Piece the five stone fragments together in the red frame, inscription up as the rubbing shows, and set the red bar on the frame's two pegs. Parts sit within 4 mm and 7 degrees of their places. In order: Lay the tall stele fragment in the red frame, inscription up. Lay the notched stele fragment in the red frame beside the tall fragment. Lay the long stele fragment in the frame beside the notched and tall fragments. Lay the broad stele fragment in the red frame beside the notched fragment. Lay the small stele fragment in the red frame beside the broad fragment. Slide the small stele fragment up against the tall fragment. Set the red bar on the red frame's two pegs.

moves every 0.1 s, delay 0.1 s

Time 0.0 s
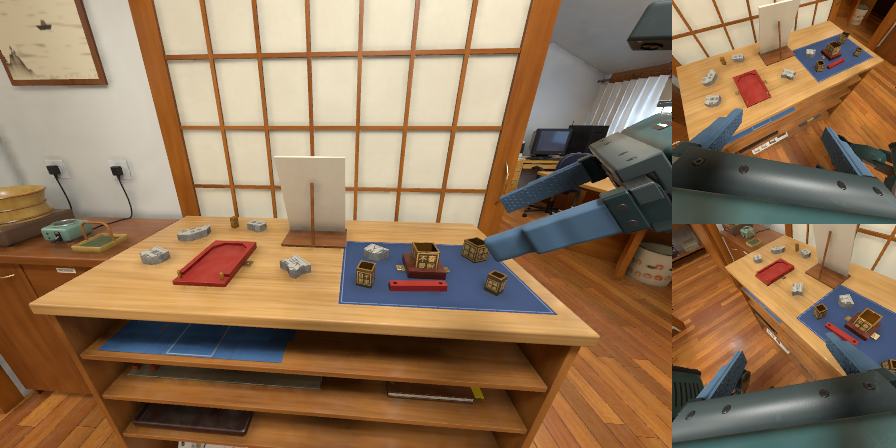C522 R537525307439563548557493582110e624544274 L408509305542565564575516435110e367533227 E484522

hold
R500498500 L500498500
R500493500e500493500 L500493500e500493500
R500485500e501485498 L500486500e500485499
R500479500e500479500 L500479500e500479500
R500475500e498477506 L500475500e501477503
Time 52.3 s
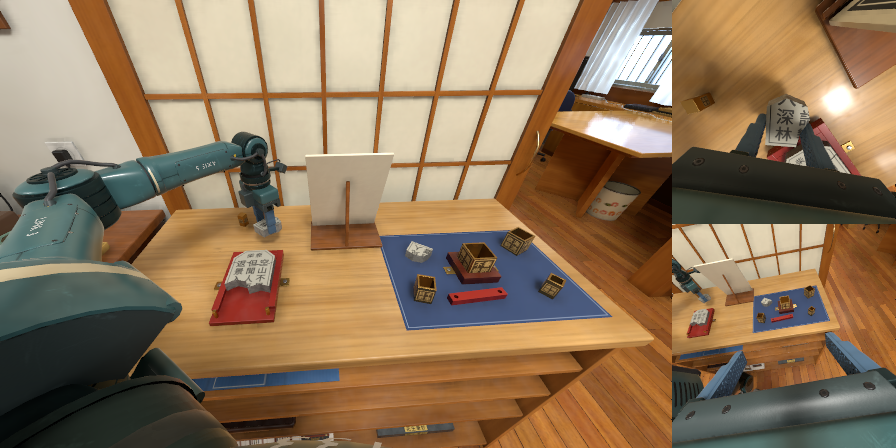C536 R585520251495563578599493511110e617538164 L449605382500600500572500430047e404547323 E532536

L501501494500493500500
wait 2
L500499500500500500500
hold
B501498503
B502494507
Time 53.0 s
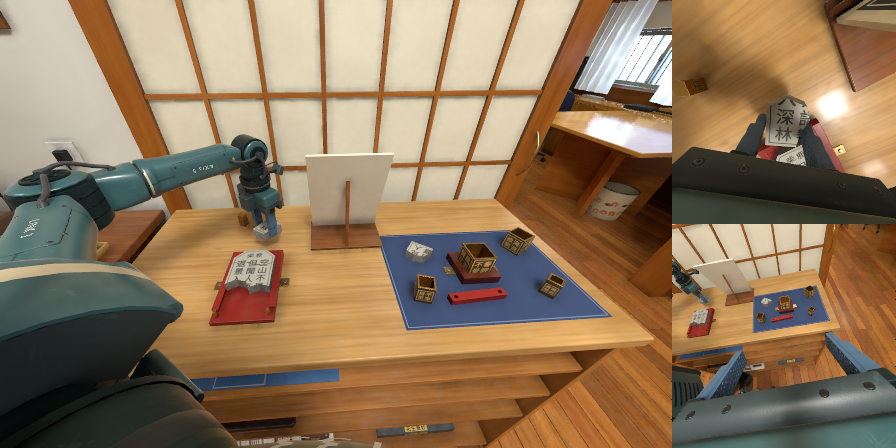C536 R585520251495563578599493511110e617538164 L449605380500600500578500437047e402547321 E532536

B503489512
B505485518
B506482523
B508478527
B509475530
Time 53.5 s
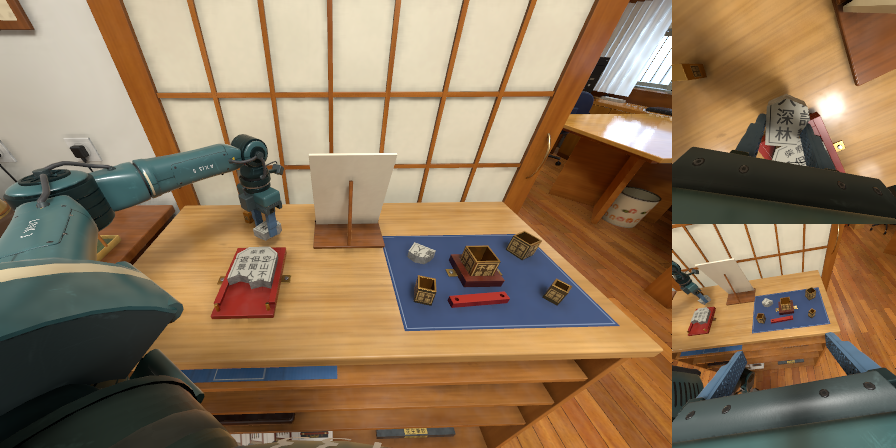C536 R585520251495563578599493511110e617538164 L449605380500600500578500437047e402547321 E532536

B510471535
B511469538
B512467541
B513465543
B513463546
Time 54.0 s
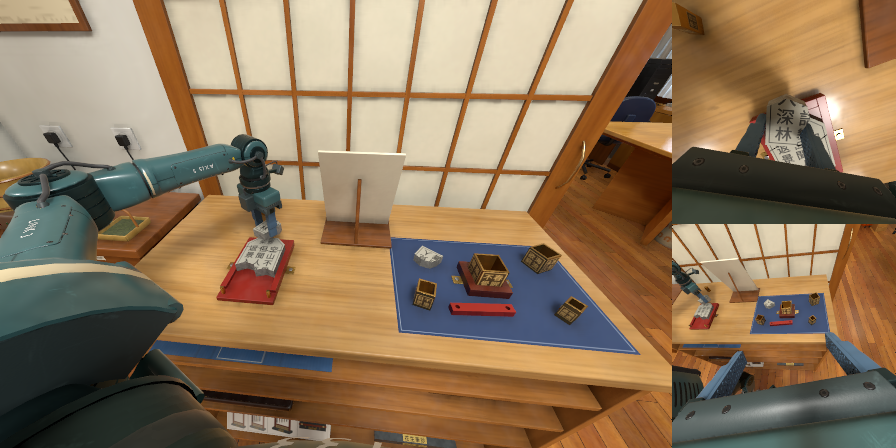C536 R585520251495563578599493511110e617538164 L449605380500600500578500437047e402547322 E532536

B513462546
B514462547
B514462547
B514463546
B513463545
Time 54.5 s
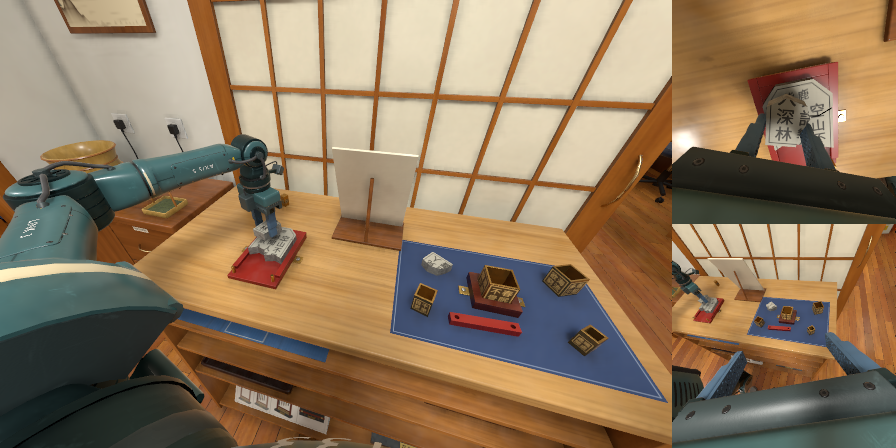C536 R585520251495563577599493511110e617538164 L449605380500600500578500437047e402547321 E532536

B513465544
B512466542
B511469538
B510471535
B509474531
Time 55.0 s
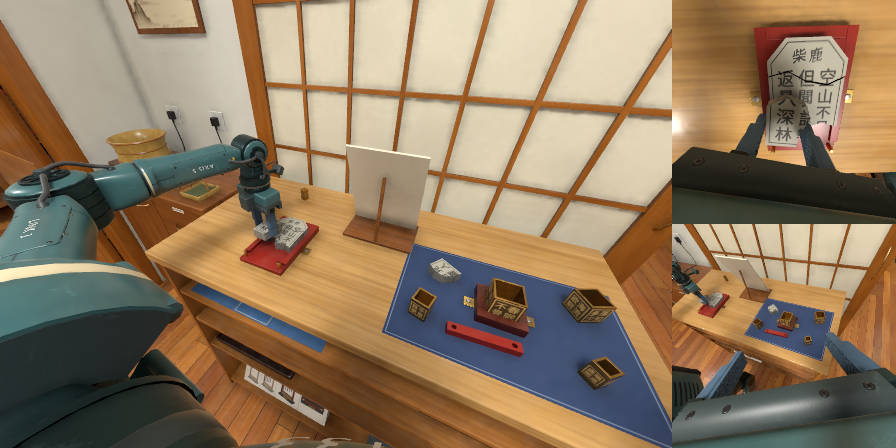C536 R585520251495563577599494511110e617538164 L449605380500600500578500437047e402547321 E532536

B507478527
B506482523
B505485519
B504489513
B502493508
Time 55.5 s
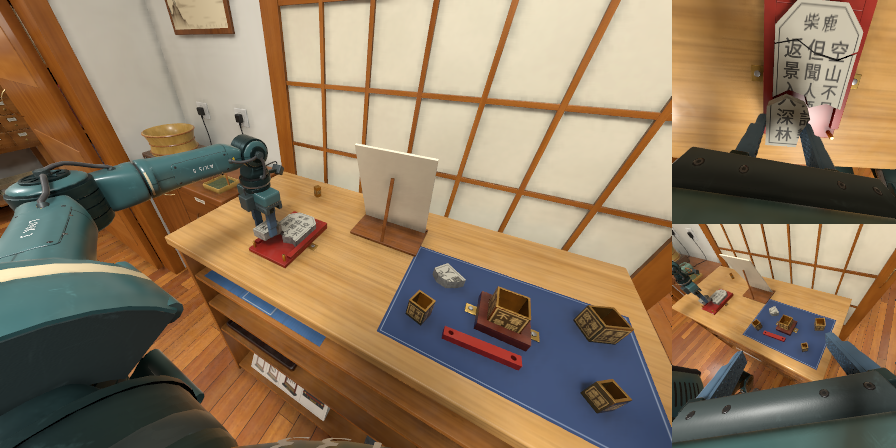C536 R585520251495563577599493511110e617538164 L449605380500600500578500437047e402547321 E532536

hold
hold
hold
hold
L500498500
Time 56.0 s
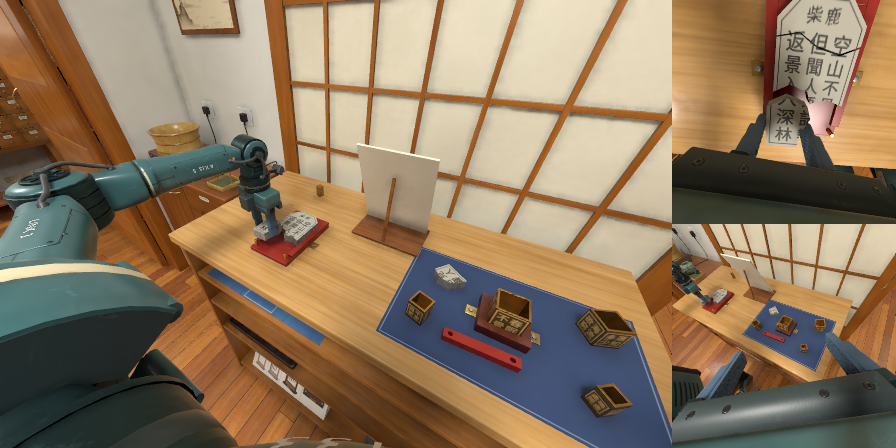C536 R585520251495563578599493511110e617538164 L449605380500600500578500437047e402547321 E532536

L501491501
L503486503
L503492503500501500500
L502503502
hold
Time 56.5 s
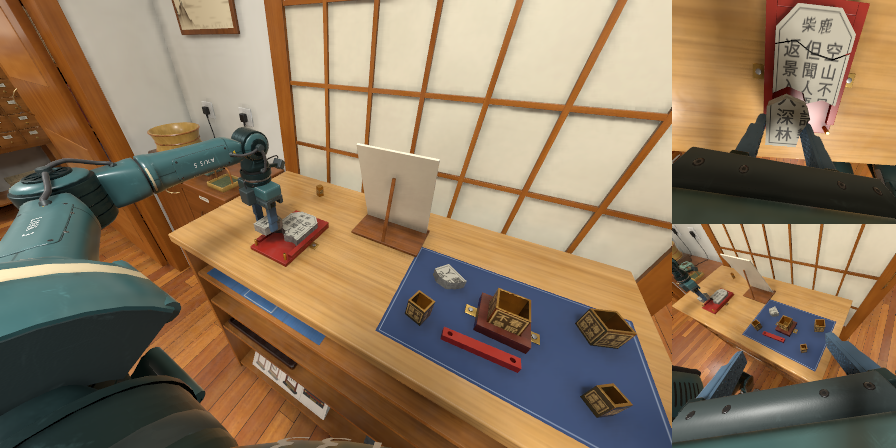C536 R585520251495563578599493511110e617538164 L450602381500600500577500436047e403547322 E532536

hold
L500500500
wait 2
L500503499
L500506499
L500510499
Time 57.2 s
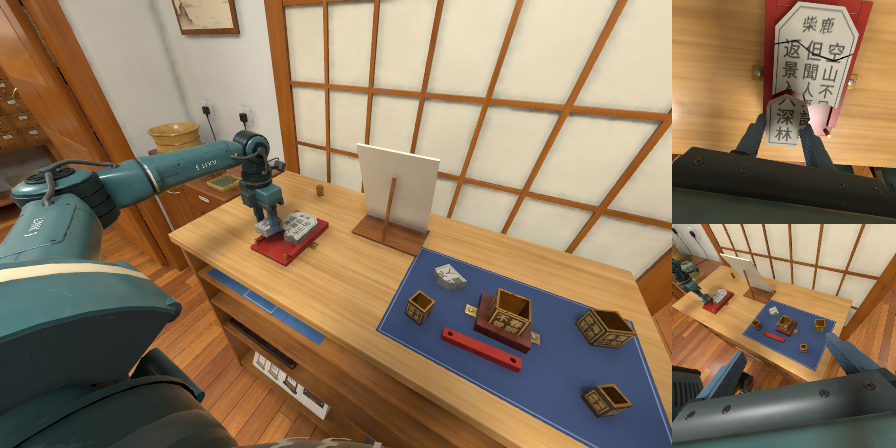C536 R585520251495563578599493511110e617538164 L451603381500600500577500436047e403547322 E532536

L500512500
L501511500
L502509499
L502509500
L501508501
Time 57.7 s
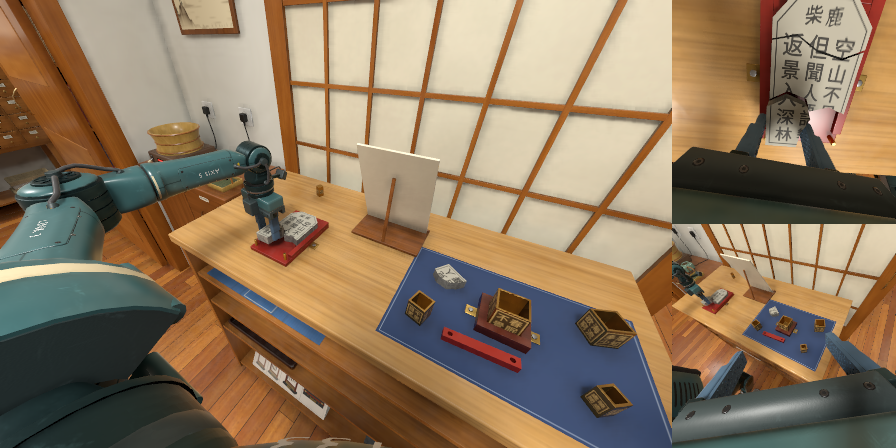C536 R585520251495563578599493511110e617538164 L451609381500600500577500436047e404548322 E532536

L501507501
L501505502
L501503502
L501501502
L501501502
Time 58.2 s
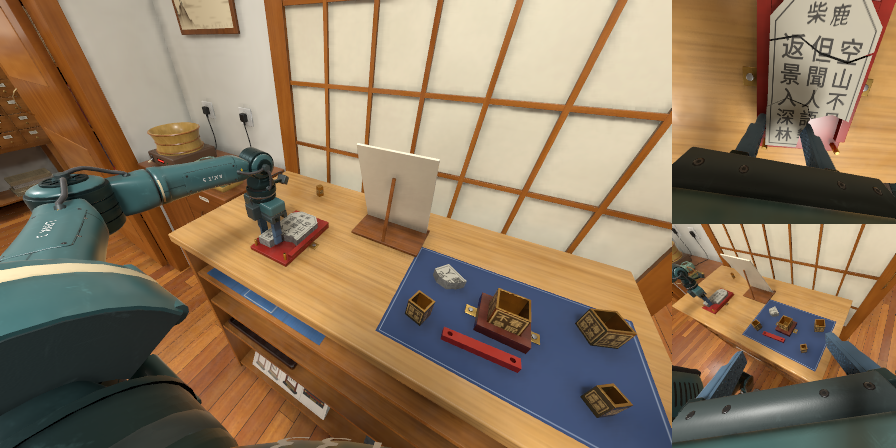C536 R585520251495563578599493511110e617538164 L451613382500600500577500436047e405549323 E532536

L500502501
hold
hold
L500502500500500501510
hold
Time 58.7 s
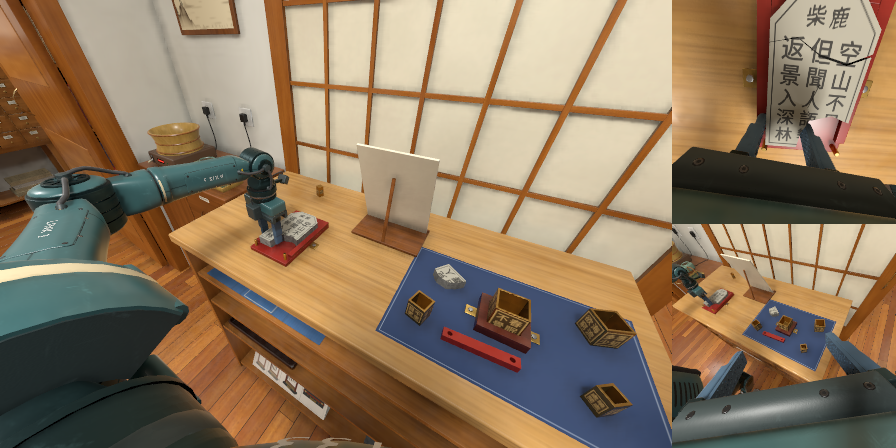C536 R585520251495563578599493511110e617538164 L451613382500600501577500436047e405549323 E532536

hold
hold
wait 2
L499486500
L500472498500499500511
L505468484501496499500
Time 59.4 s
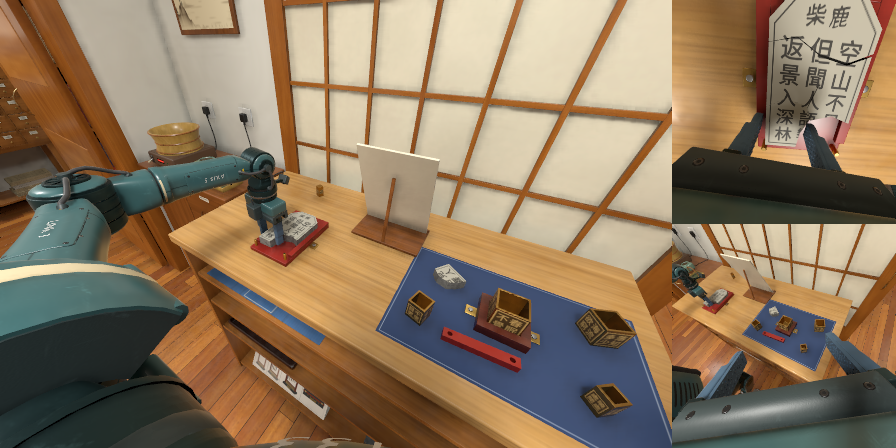C536 R585520251495563578599493511110e617538164 L451611382499600501577501436057e405549323 E532536

L513474469502493498500
L525485464503489498500
L538494466504486497500
L547499471504485497500
L551500475504485498500
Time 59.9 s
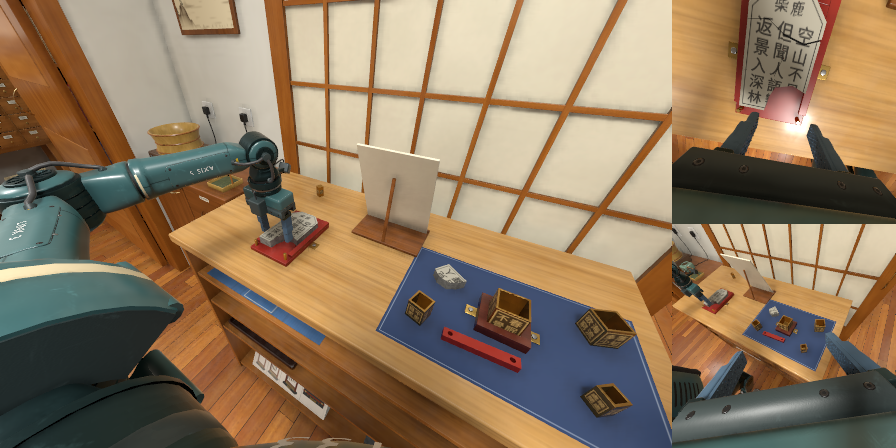C536 R585520251495563578599493511110e617538164 L462600368503600506586501449068e401547320 E532536

L552501477504485498500e526502519
L552501479505485498500
L553500482506484498500
L553501483505484498500
L553502484505485499500
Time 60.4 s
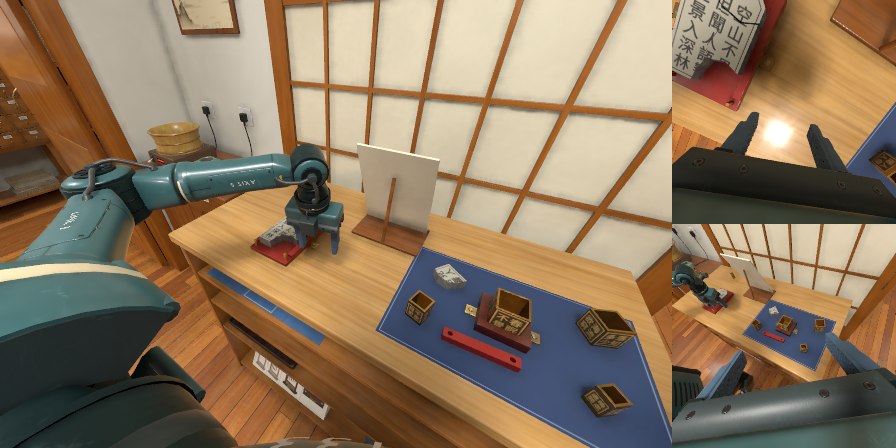C536 R585520251495563578599493511110e617538164 L490600357503599516597501475068e415548330 E532536

L553502486505485499500
L554501488505485499500
L554501489505486500500
L554502490506486500500
L554503491506486500500e562499499
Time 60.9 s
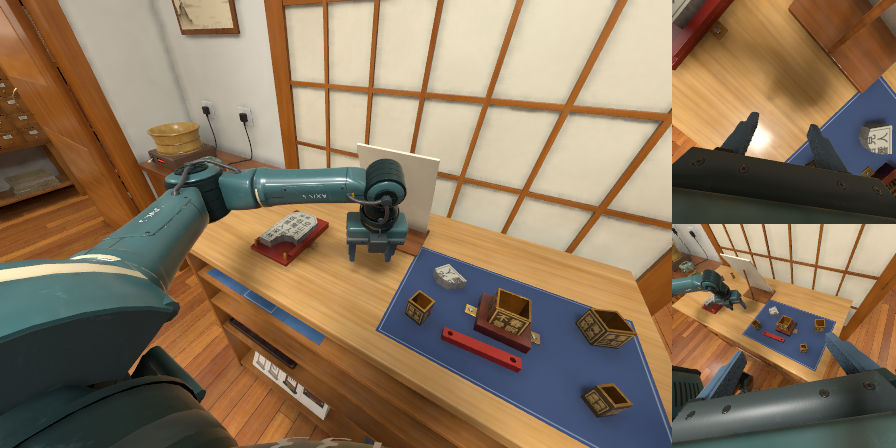C536 R585520251495563578599493511110e617538164 L518601349499597525600500502068e444552338 E532536

L554503494505486500500
L554503497504487501500
L554504501504488501500
L553504506504489500500
L545505510504491500500
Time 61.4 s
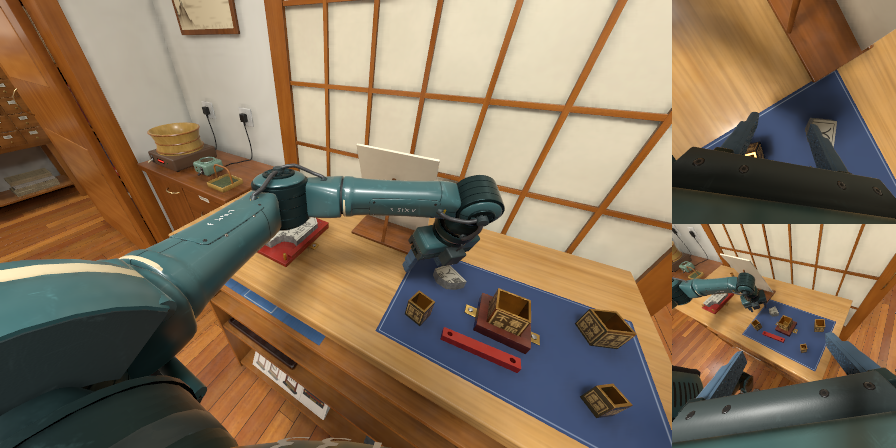C536 R585520251495563577599493511110e617538164 L548603347490594532596501527068e478552334 E532536

L535505512503494500500
L519503508501497500500
hold
L500500502
hold
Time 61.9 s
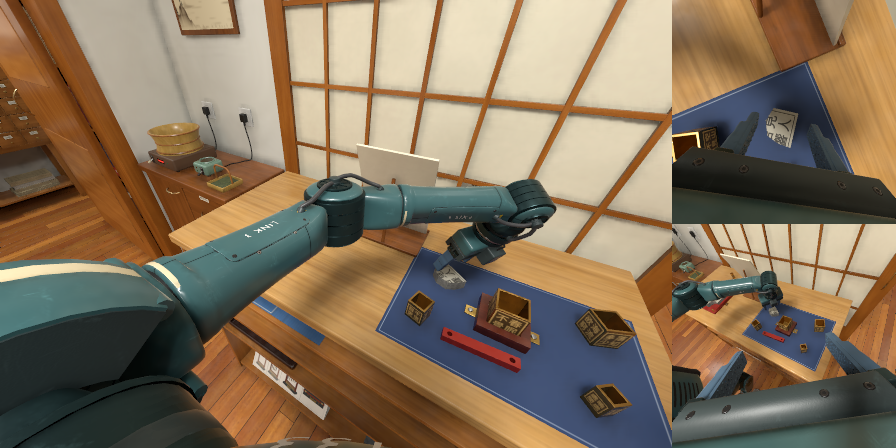C536 R585520251495563578599493511110e617538164 L563605351486593534593501537068e496551325 E532536

hold
L500509498
L500518497500501500500
L499519497
L499515499
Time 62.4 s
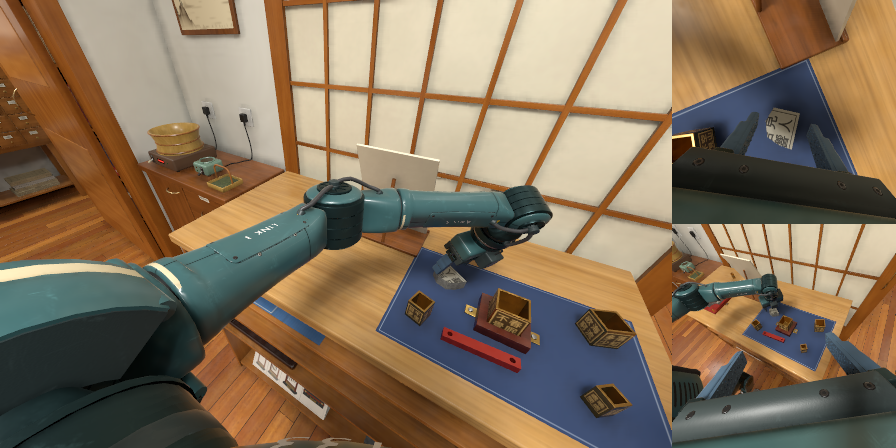C536 R585520251495563578599493511110e617538164 L563608351486593535593500537068e496553325 E532536

L499513501
L500513501
L501508501
hold
hold
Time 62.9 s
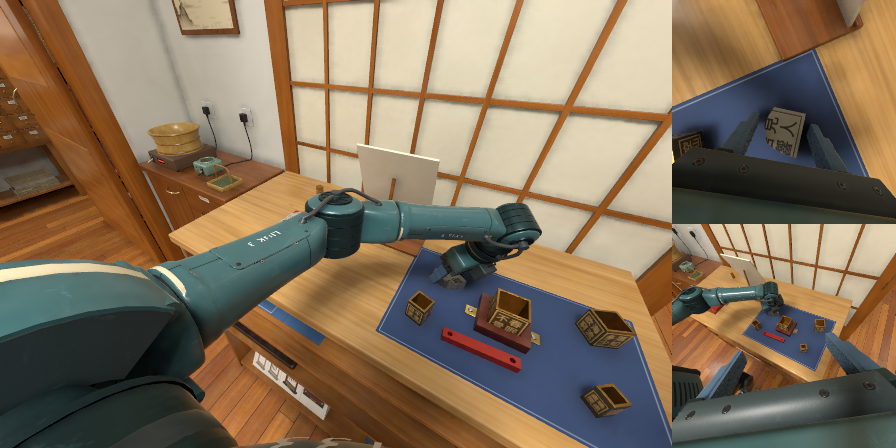C536 R585520251495563578599493511110e617538164 L563615351486593535593500536068e496556324 E532536

L499500500
hold
hold
L500500500500500500460
L500500500500500500460
L500500500500500500460
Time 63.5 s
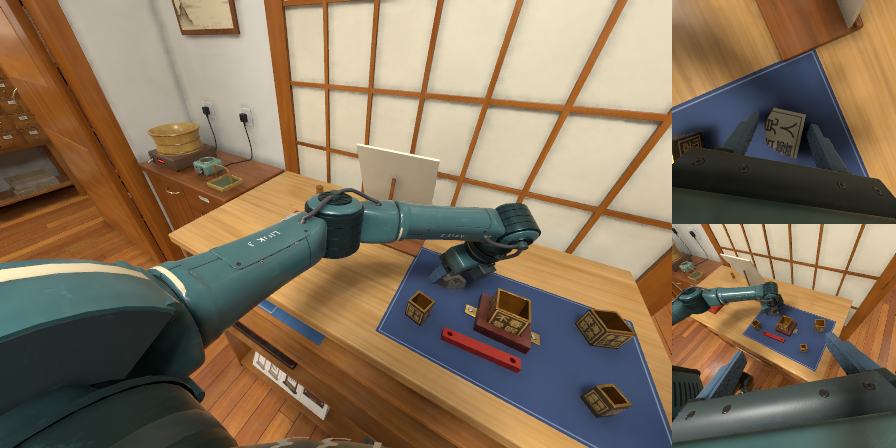C536 R585520251495563578599493511110e617538164 L562615351486593535593500536067e496556324 E532536

L500500500500500500460
L500500500500500500460
L500500500500500500490
L500500500500500500490
L500500500500500500490
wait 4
L500487500
L499474499500501500500
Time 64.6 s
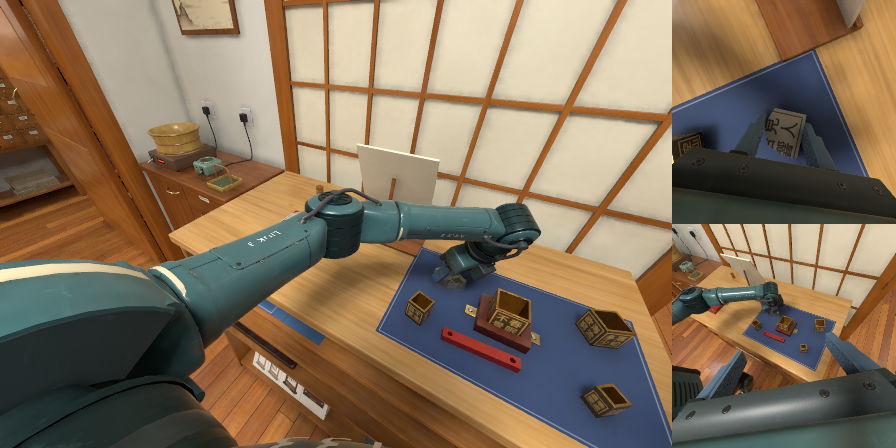C536 R585520251495563578599493511110e617538164 L562615351486593535593500536048e496556324 E532536

L494463496501504500500
L487461493501507500500
L479468491502512500500
L471479489502517501500
L467489491501519501500
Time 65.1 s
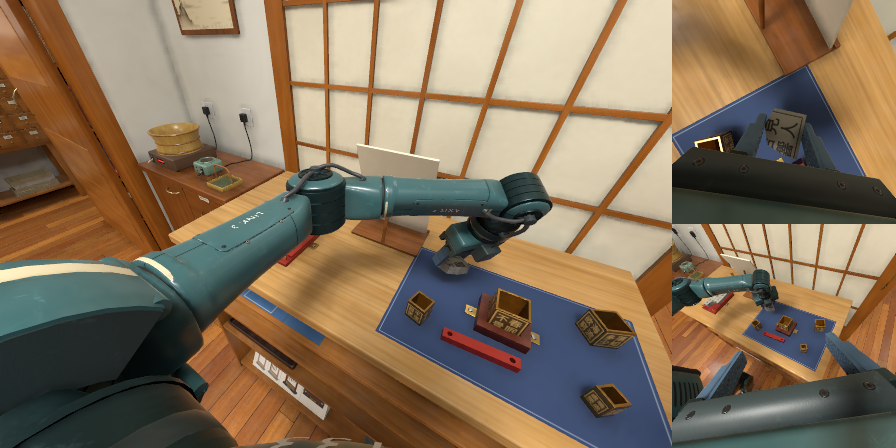C536 R585520251495563578599494511110e617538164 L557598348491592538597499526048e487549330 E532536

L466493494500519500500
L467497498500519500500
L468499500500519500500
L467501502499519501500
L467501503499519501500
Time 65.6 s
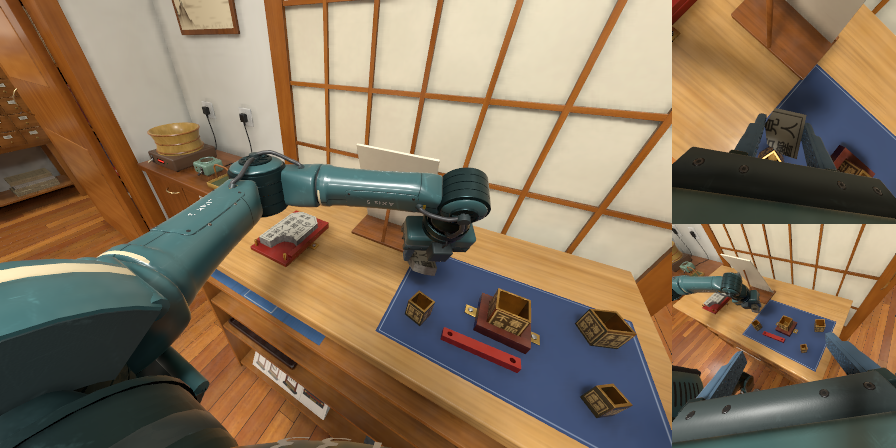C536 R585520251495563578599494512110e617538164 L540595345504591540600499490048e464548338 E532536

L468503504499519500500
L468504505499519500500
L468505506499519501500
L469505507499519501500
L471504507499519501500
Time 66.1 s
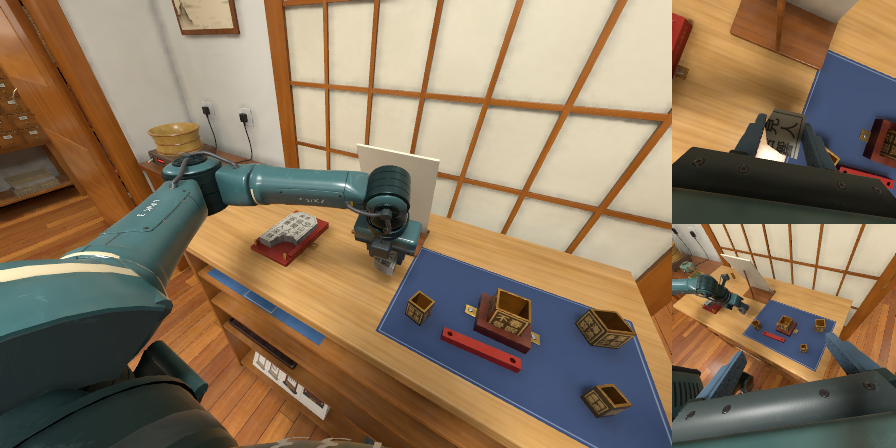C536 R585520251495563578599494511110e617538164 L522597347517592535590500456048e439548338 E532536

L471503507499519501500
L472504507499519501500
L473504508499519501500
L474503508499519500500
L475502508499519500500
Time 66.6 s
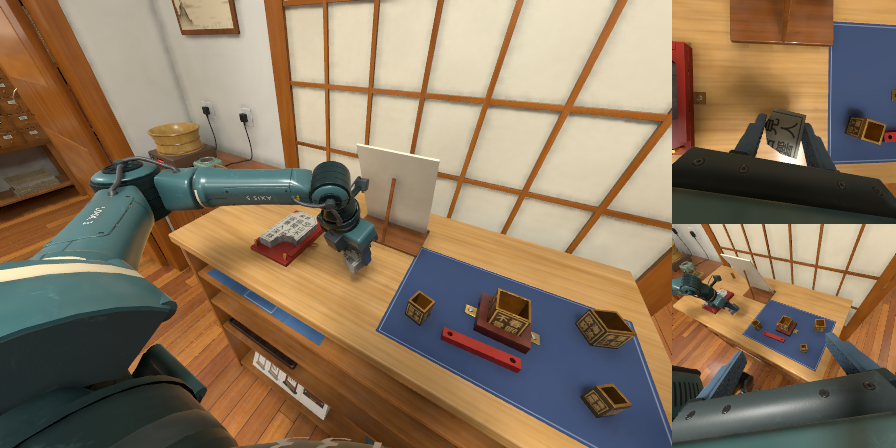C536 R585520251495563578599493511110e617538164 L507599351526593526569500428048e418548331 E532536

L476502509500519500500
L477502509500520500500
L478502509500520500500
L480501509500519500500
L481501510500519500500
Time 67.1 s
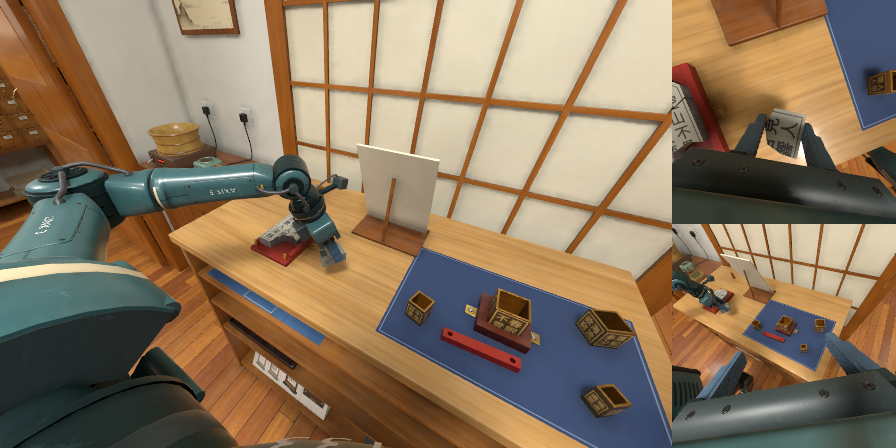C536 R585520251495563578599493511110e617538164 L494600355534593514540500408048e405547323 E532536

L481501510500520500500
L481500510500520499500
L481500509500520499500
L481500509500520500500
L481500509501519500500
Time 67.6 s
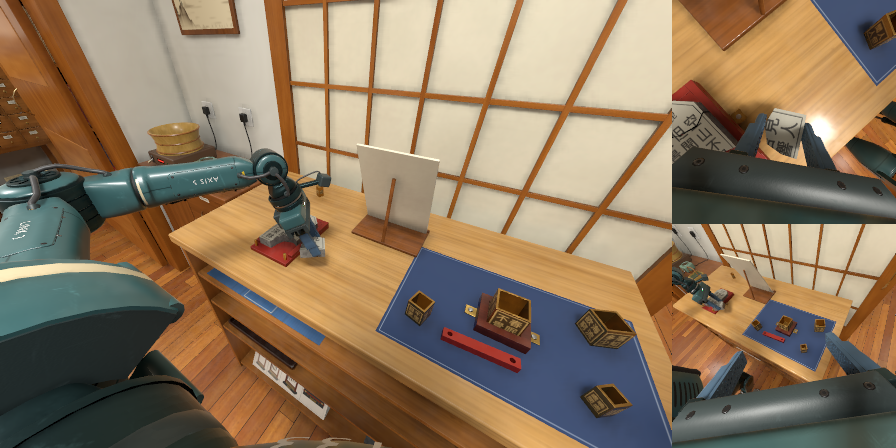C536 R585520251495563578599493511110e617538164 L484601361538593501505500400048e400547320 E532536

L480500509500519500500
L480500509500519500500
L480500508500520499500
L479500507500519500500
L477501507500517500500
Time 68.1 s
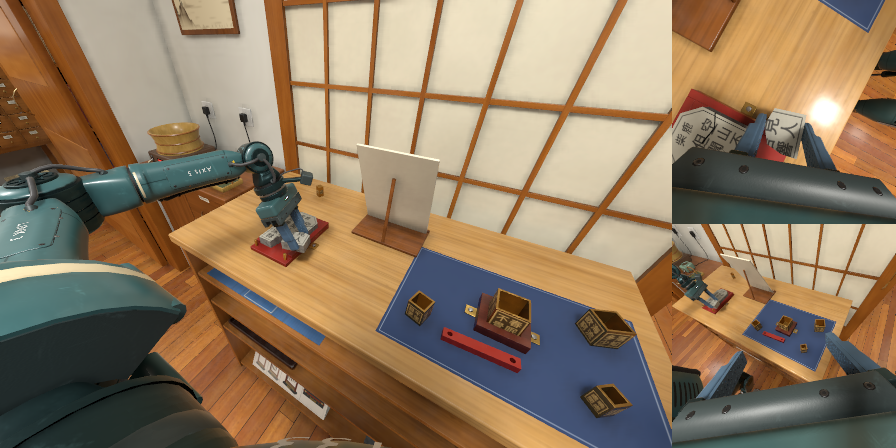C536 R585520251495563578599493511110e617538164 L473601365536593489469500405048e400547319 E532536

L476503507501515500500
L475507506501511500500
L477509505500506501500
L486506503
hold
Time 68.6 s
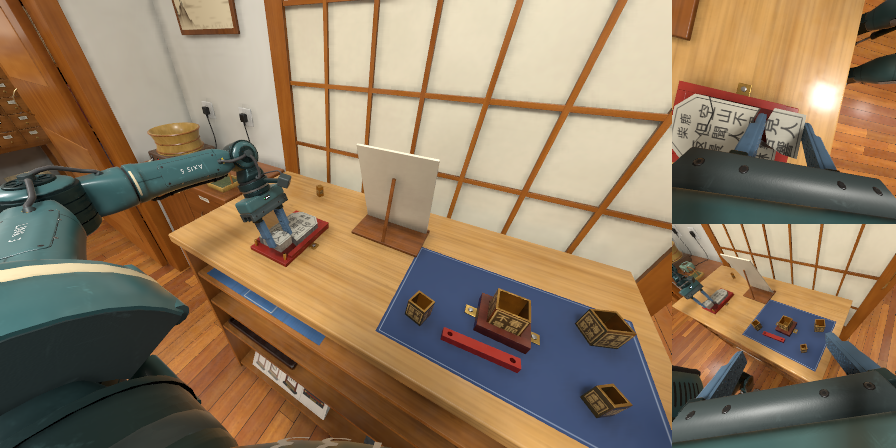C536 R585520251495563578599493511110e617538164 L461604369532593481448500414048e399548319 E532536

hold
L500499500
L500500500
L500502501500500499500
L500505501e500497501
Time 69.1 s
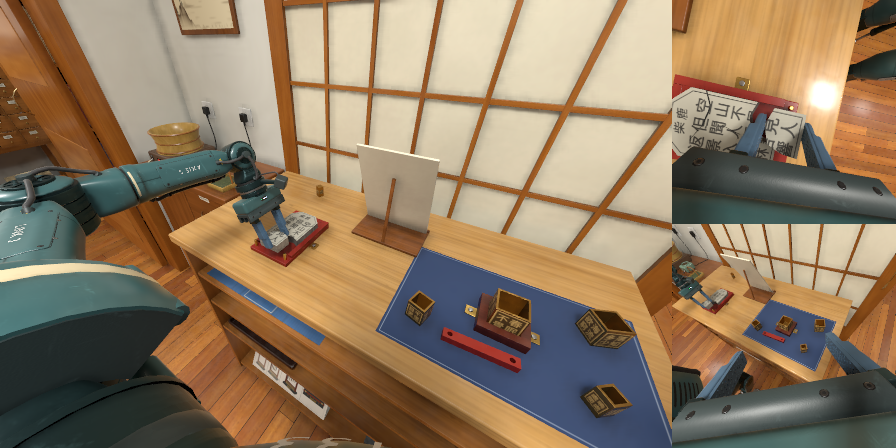C536 R585520251495563578599493511110e617538164 L459605369532593481448500415048e399548318 E532536

L500508501
L501509500
L501511500
L500511500
L500509501
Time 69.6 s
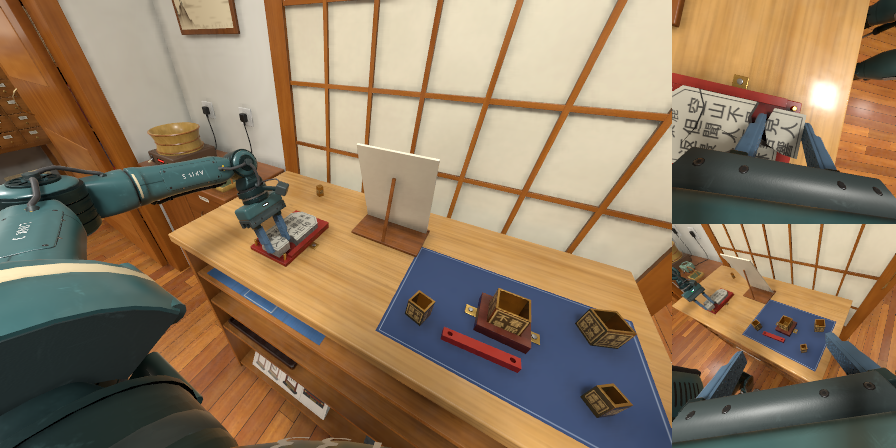C536 R585520251495563578599493511110e617538164 L460609369532593481448500415048e399547319 E532536

L500507501
L500505500
hold
hold
hold
L500501499499500500510
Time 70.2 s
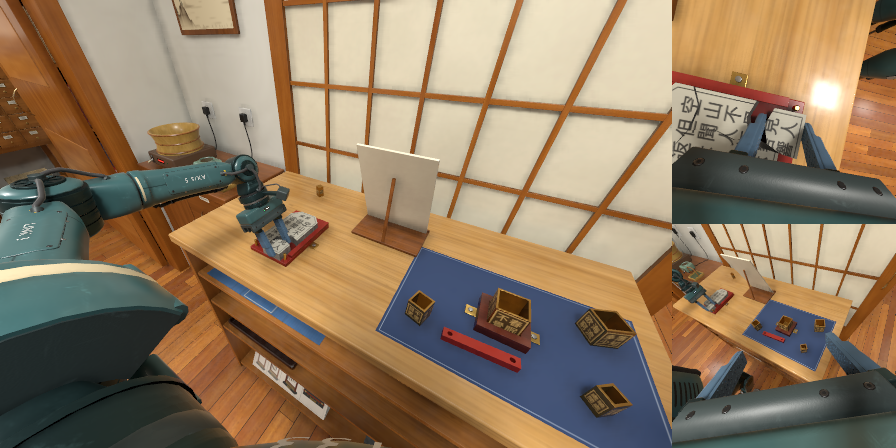C536 R585520251495563578599493511110e617538164 L460612370532593481448501415048e400548319 E532536

L500501499499500500508
L500501500
hold
L499499500502499499500
L498498501506497496500
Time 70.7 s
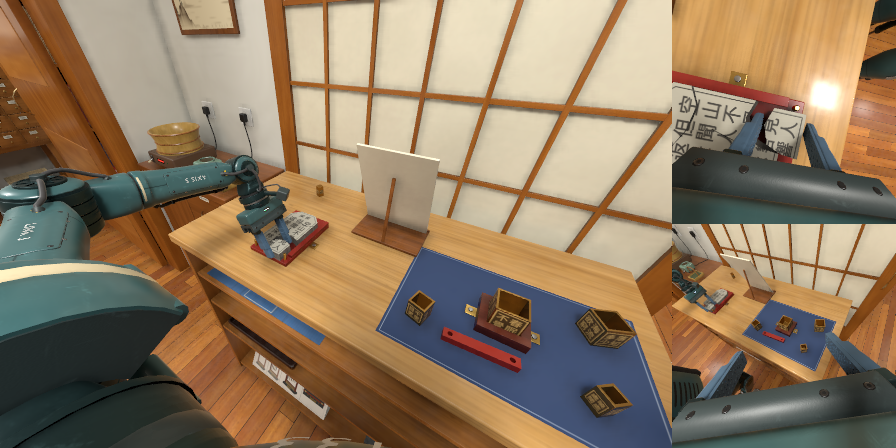C536 R585520251495563578599493511110e617538164 L460612370532593481448500414056e400548319 E532536

L497497502510495493500
L496496502513493492500
L495496502513493492500
L495496502512494493500
L498497503510496494500
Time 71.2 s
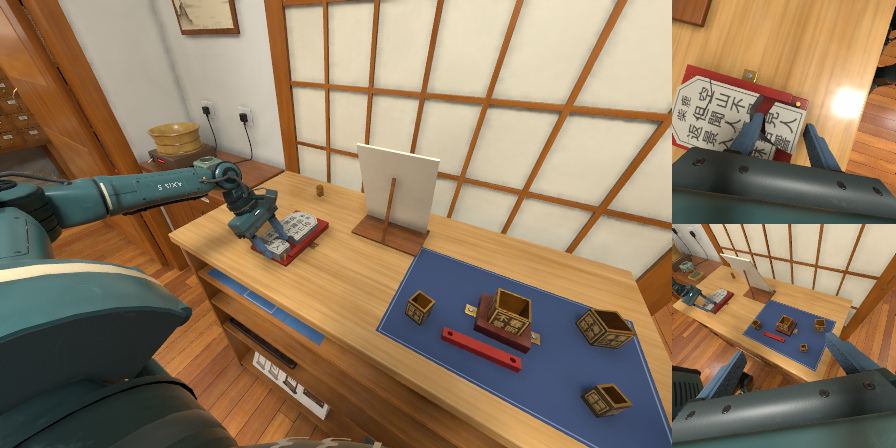C536 R585520251495563578599493511110e617538164 L458611370543590501457521412056e391546310 E532536

L501498505506497496500
L504499508503499498500
L507500510
L509500511
L509500511
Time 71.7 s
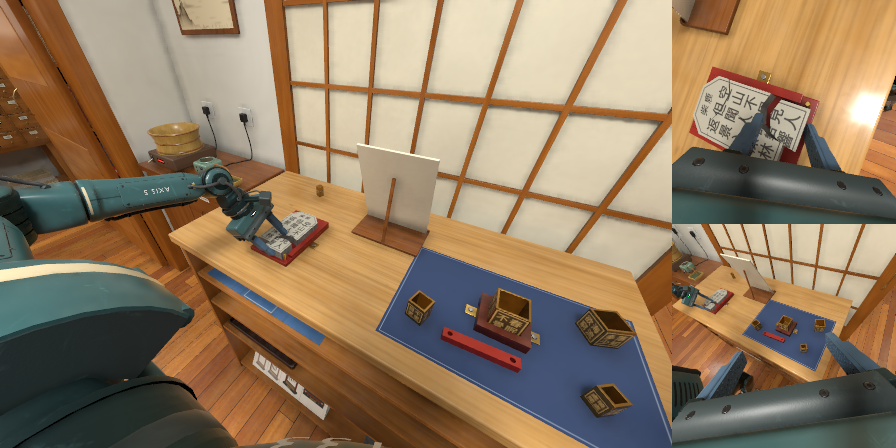C536 R585520251495563578599493511110e617538164 L459610373548587512463533413056e389545308 E532536

L507500508
hold
hold
L500500501
hold
L499494499
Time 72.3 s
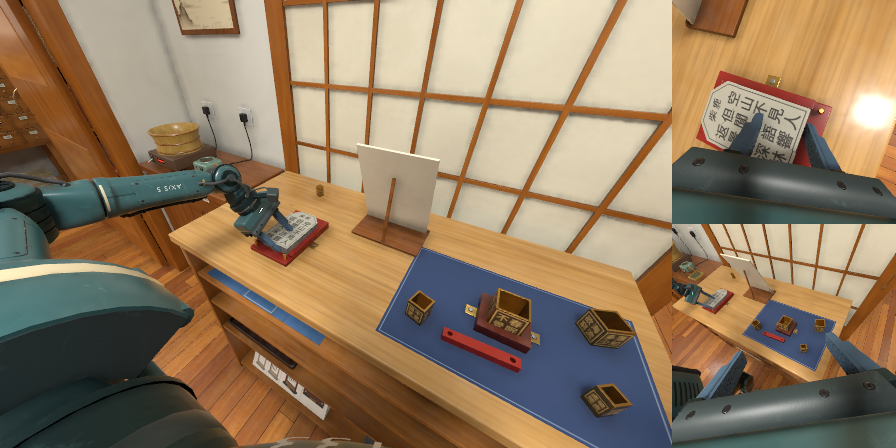C536 R585520251495563578599493511110e617538164 L462610377548587512462533413057e392546311 E532536

L496483497
L498474494500500500481
L506469490499500501500
L519474484498500502500
L533487477497500503500
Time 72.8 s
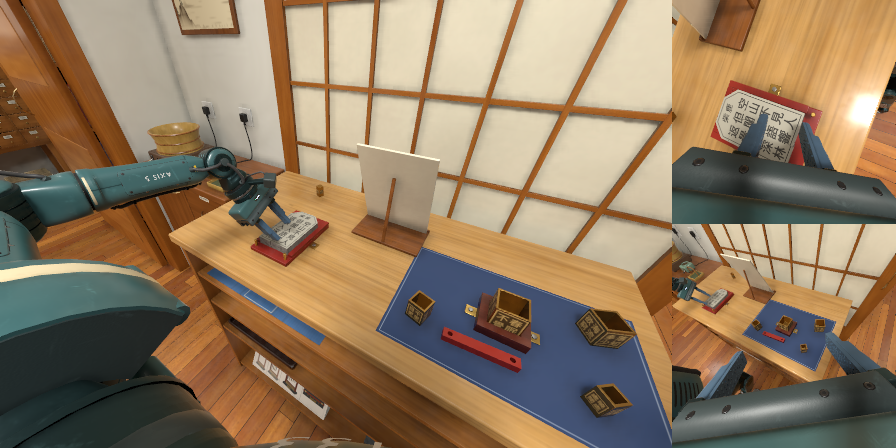C536 R585520251495563578599493511110e617538164 L463598374548587511463532413040e390544309 E532536

L542497473496501503500
L546499471496501503500
L546499471496501504500
L546498471496501504500e523502523
L545498471496501503500e526500523
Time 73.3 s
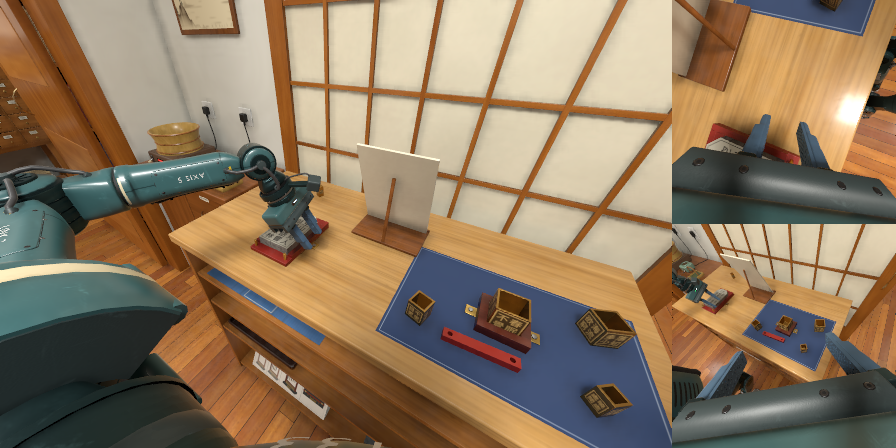C536 R585520251495563578599493511110e617538164 L486596359542590505460523412037e397546317 E532536

L545499472496500503500
L545501471496500503500
L545502471496501503500
L545503472496501503500
L545505472496501503500
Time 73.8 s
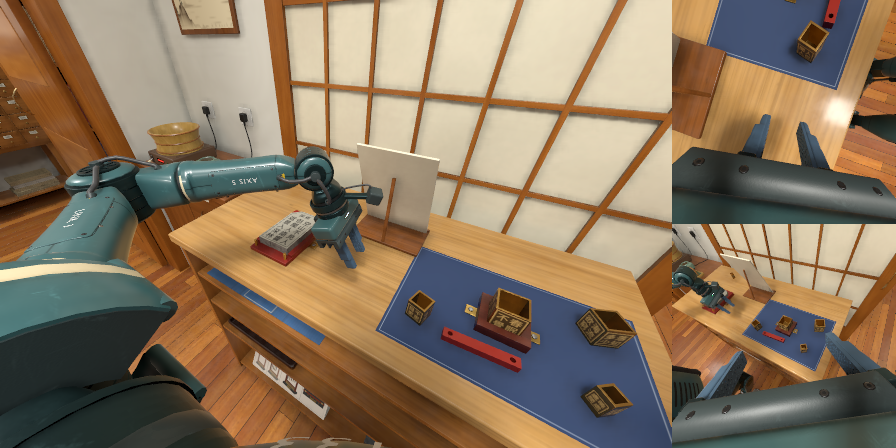C536 R585520251495563578599493511110e617538164 L510596344537593497457514411037e414547329 E532536

L545507472496501503500
L545509471496501503500
L544511472496501503500e550502510
L543512472497501503500
L540512475497501503500
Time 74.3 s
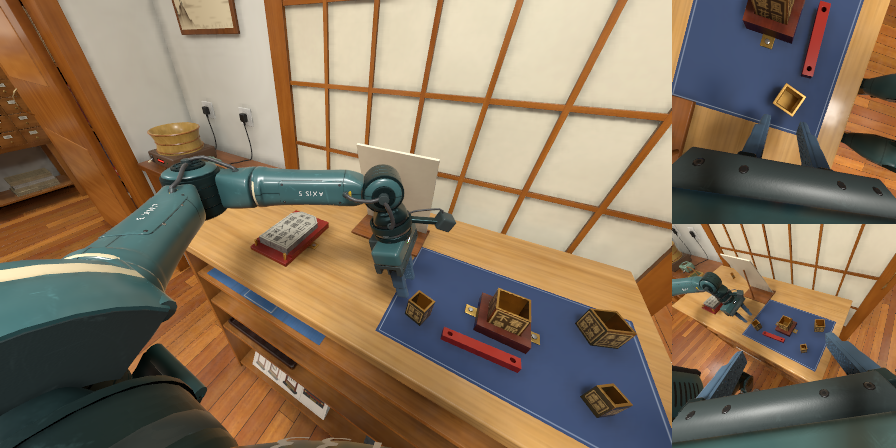C536 R585520251495563578599493511110e617538164 L534601329531594489455505411037e440550338 E532536

L534512477497501503500
L523508485
L510503493
hold
L500500500
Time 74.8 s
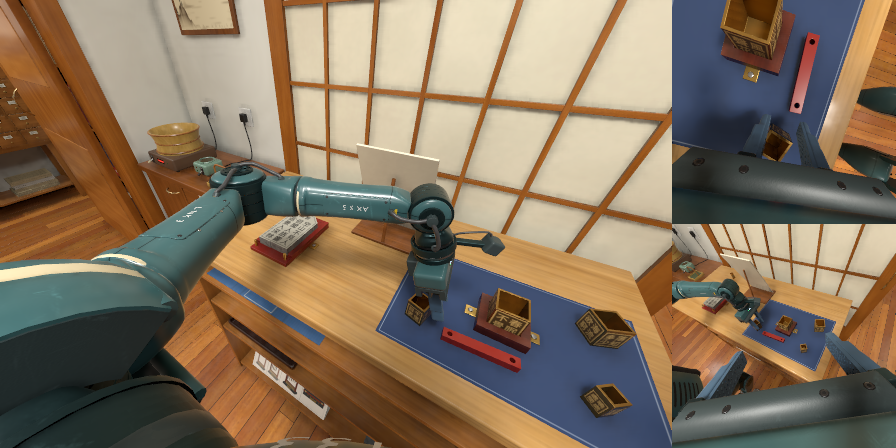C536 R585520251495563578599493511110e617538164 L547605320528595486454501411037e457552338 E532536

hold
L501504496
L503511487
L504515484499501501500
L503515488
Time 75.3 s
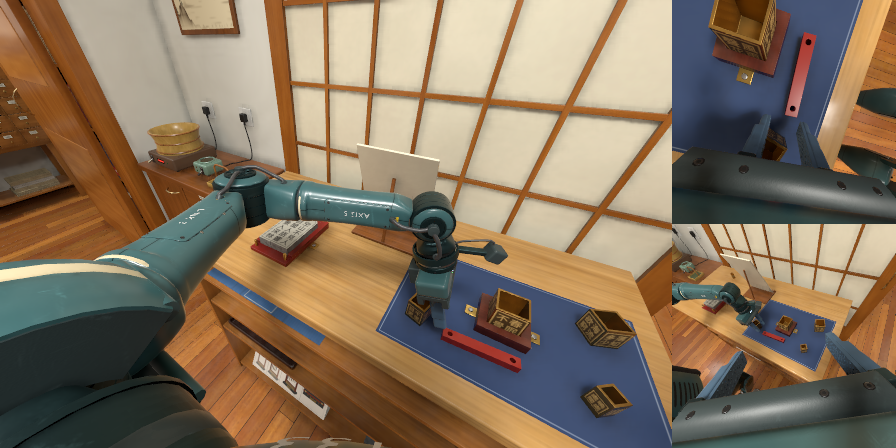C536 R585520251495563578599493511110e617538164 L548608317528595486454500411037e458554338 E532536

L503514494500500500500
L502515497
L501512499
hold
L500501500
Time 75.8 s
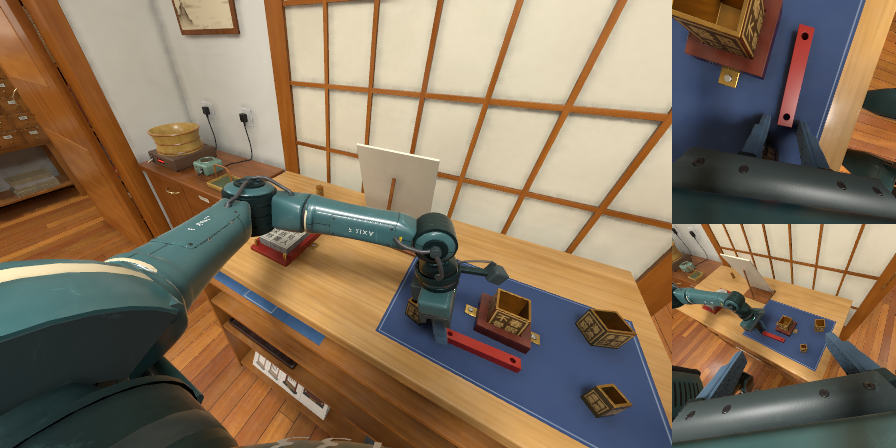C536 R585520251495563578599493511110e617538164 L549615314527595485454500411037e460557337 E532536

hold
hold
L500500500500500500462
hold
hold
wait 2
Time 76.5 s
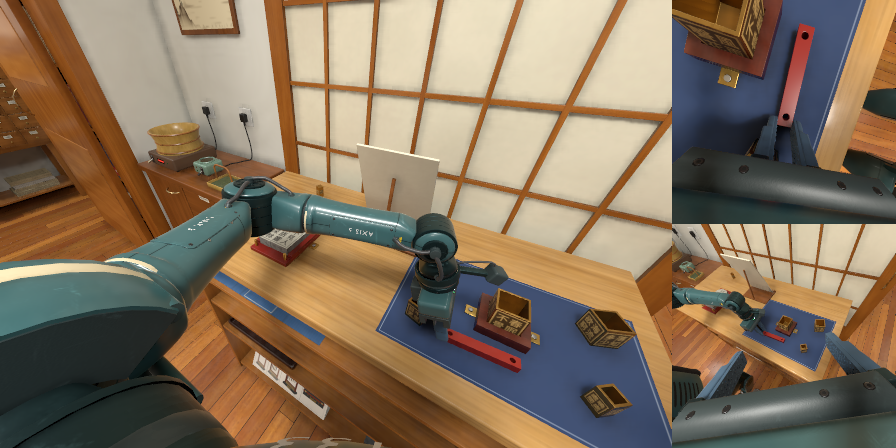C536 R585520251495563578599493511110e617538164 L549615314527595486454500411019e460558337 E532536

hold
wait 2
L500487500
L499473500
L494460500500497499500
L487456500499494498500
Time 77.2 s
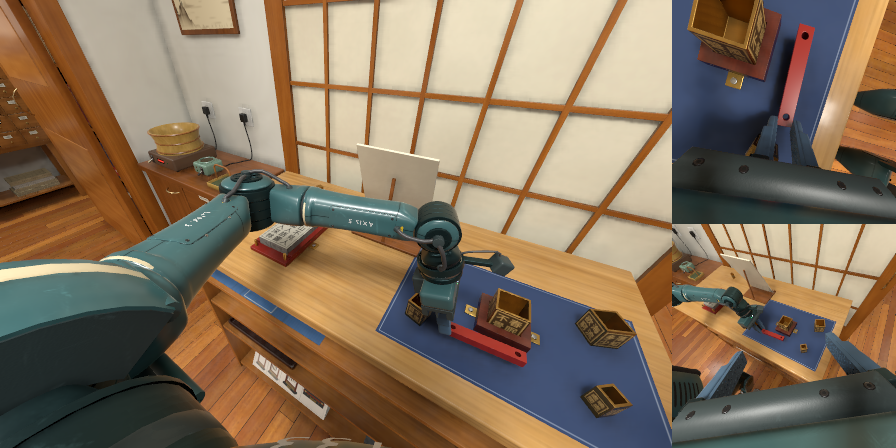C536 R585520251495563578599493511110e617538164 L548608314527595486454500411019e460555338 E532536

L479462502499489497500
L473472504499483497500
L474482507499481498500
L478490509499481499500
L482496511499480500500
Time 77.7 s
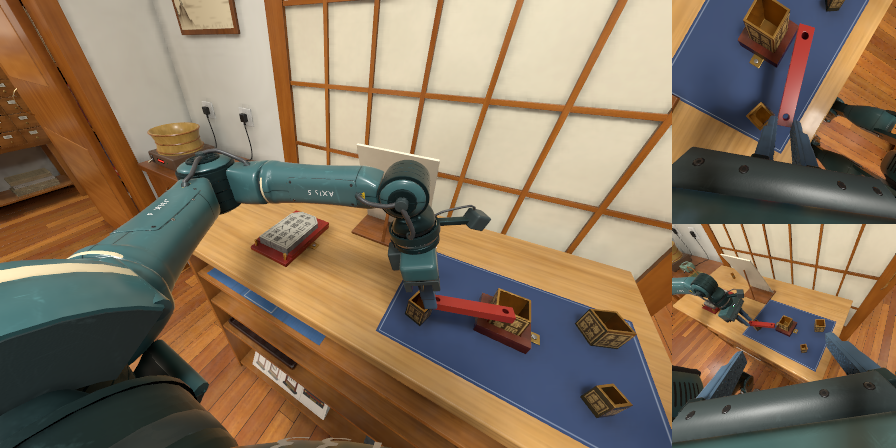C536 R585520251495563578599493511110e617538164 L537592317535593493479500402019e447548339 E532536

L484499512500480500500
L486501513500481500500
L487503513500481500500e487495498
L488504513500480501500e489496499
Re500500500 L489505514500480501500
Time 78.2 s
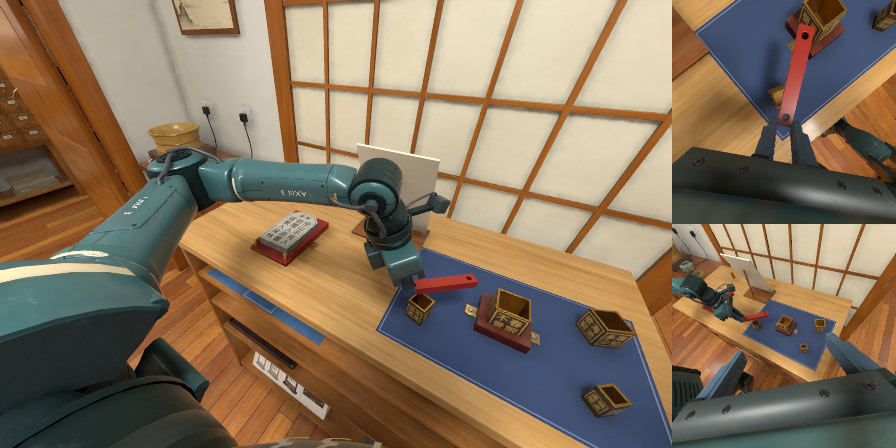C536 R585520251495563577599493511110e617538164 L529592323535593505516499401019e437546338 E532536

L489507514500481501500
L489507514500481501500
L489509514500480501500
L490508514500480501500
L489507513500481501500
